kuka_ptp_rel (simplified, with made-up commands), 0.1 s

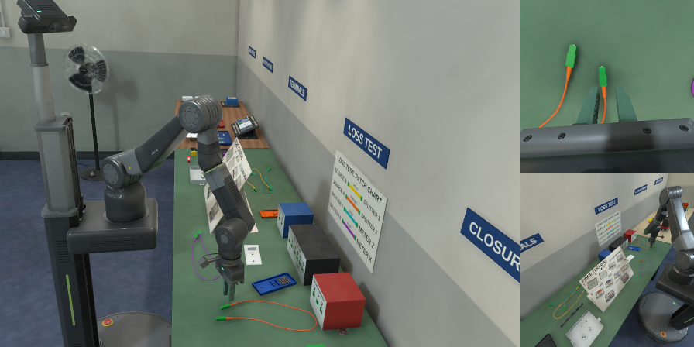R joints 42 59 86 0 35 120, 397 -386 46, 0 0 -100, -32 95 0, 22. Torso joints 544. Base. Camera 222 -1448 923, 21 90 -39, 98 -21 6

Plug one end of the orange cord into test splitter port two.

PTP_REL {A1 0.10, A2 0.93, A3 -0.39, A4 0.00, A5 -0.54, A6 -0.10}
